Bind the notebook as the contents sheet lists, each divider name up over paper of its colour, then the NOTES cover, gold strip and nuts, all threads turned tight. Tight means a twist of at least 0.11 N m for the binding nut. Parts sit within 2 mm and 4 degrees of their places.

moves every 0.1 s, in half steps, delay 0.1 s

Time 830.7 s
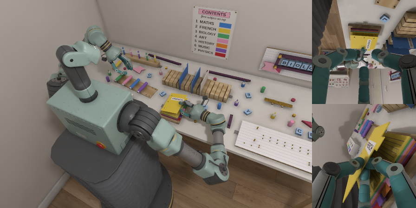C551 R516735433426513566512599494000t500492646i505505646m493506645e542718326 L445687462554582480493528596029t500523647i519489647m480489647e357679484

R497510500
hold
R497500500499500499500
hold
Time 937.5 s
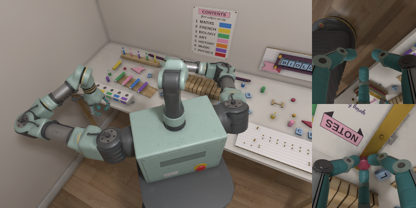C551 R502737455500600500411500546016t500484645i515507645m487508646e570687438 L412701404501600500431500572029t500523647i519489647m480489647e364660357

hold
Ri480495490m515483488
hold
Rt500511495i485495493m512487492
Rt500504499i494499498m504495498
Rt500499500i501500500m499500500
Rt500498500i502501500m498501500
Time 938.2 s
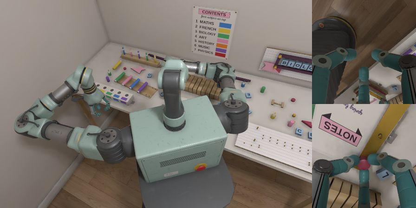C551 R502737455500600500412500548018t500483646i516507646m486509646e570687438 L412701404501600500431500572029t500523647i519489647m480489647e364660357

Rt500497499i502502499m497501499
hold
Rt500499500i501501500
Ri501501500m499500500
R501496499t500499501i502502501m498501501
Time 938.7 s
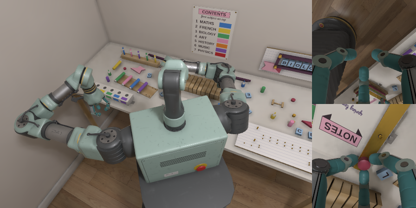C551 R502737454500600500413500549023t500480646i518509645m483510646e570687438 L412701404501600500431500572029t500523647i519489647m480489647e364660357

R501480499t500498501
R503458500t500498501i501502501m498501501
R503428500
R503404500t500499500
R501394499t500499500i501501500
